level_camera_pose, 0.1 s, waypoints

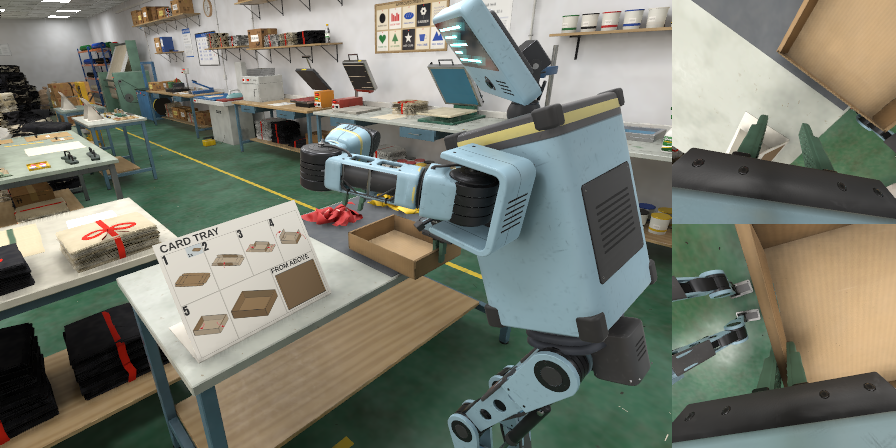R 301 633 1159, 0 100 0, -64 0 77, 9. L 31 452 1205, -21 98 5, 85 20 -49, 44. Base. Camera 1474, -2 40 92, 100 5 0
R575658540500600500436500577009 L508613551479598505585520451044 B500500500

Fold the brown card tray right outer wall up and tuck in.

R576651541499600500436500577000
